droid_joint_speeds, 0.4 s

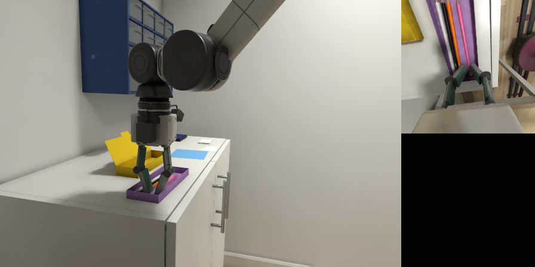R joints 21 60 136 0 90 -110, 749 -280 15, 0 0 -100, -100 3 0, 12. Torso joints 364. Camera 555 190 219, 20 -96 -17, -98 -21 4

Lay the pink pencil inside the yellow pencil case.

[0.00, 0.00, 0.01, 0.00, 0.00, 0.00, 0.91, 0.000]
